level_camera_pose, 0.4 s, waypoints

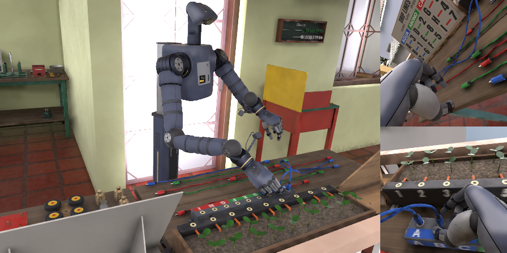R 349 558 979, 69 70 18, 28 -4 -96, 15, tips 16 26 124, 15 68 125, 6 44 74, -9 40 66, -21 39 59. L 430 501 1363, 36 93 5, -59 19 78, 15, tips 15 -26 124, 15 -67 125, 6 -43 75, -10 -40 66, -21 -39 60. Base. Camera 611, 1 32 95, 100 -4 0
R587639495569570518528496404015t500500500i500500500m500500500r500500500l500500500 L608625591536593505441519578015t500500500i500500500m500500500r500500500l500500500 B500500500

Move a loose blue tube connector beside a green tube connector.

L596641576546588510465508593015r500500499
